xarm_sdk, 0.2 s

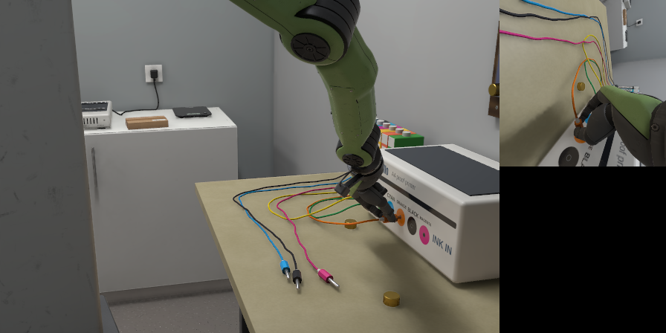R 162 -727 62, -23 -64 -74, 97 -9 -23, 3, tips 17 35 124, 18 60 125, 7 45 63, -10 43 56. Base. Camera -643 -53 461, 87 -40 -28, -42 -91 -1
arm.set_servo_cartesian([162.3, -726.5, 61.9, -162.9, 39.6, 96.1])
arm.set_gripper_position(24)
arm.move_thumb(17.3, 34.7, 123.9)
arm.move_index(17.9, 59.6, 125.5)
arm.move_middle(6.8, 45.3, 62.9)
arm.move_ring(-10.0, 42.9, 56.4)
base.move(0.0, 0.0, 0.0)

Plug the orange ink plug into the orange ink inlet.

arm.set_servo_cartesian([157.2, -736.2, 64.0, -163.1, 40.4, 95.3])
arm.set_gripper_position(0)
arm.move_thumb(17.8, 60.8, 112.8)
arm.move_index(20.9, 32.1, 112.0)
arm.move_middle(6.8, 45.3, 62.7)
arm.move_ring(-10.0, 43.0, 55.8)
